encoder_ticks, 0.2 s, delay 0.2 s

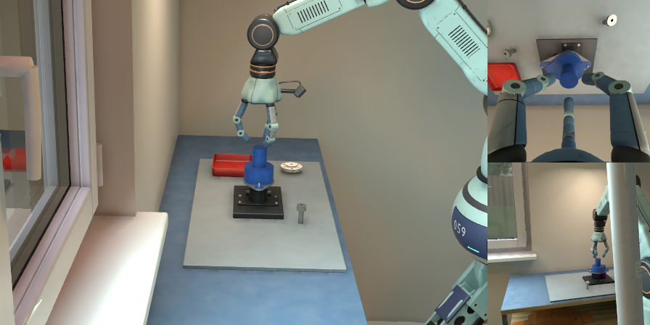R joints 25 28 80 5 63 -66, 499 -229 185, 0 0 -100, 77 64 0, 48, tips 0 -32 146, 27 16 147, -27 16 147. Torso joints 241. Base. Camera 1174 1484 781, -33 -88 -34, -94 34 3
2328,2370,2962,2099,2763,1299,48,0,-32,146,27,16,147,-27,16,147,241,0,0,2048

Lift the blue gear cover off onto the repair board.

2327,2384,2978,2100,2733,1298,48,0,-32,146,27,16,147,-27,16,146,241,0,0,2048
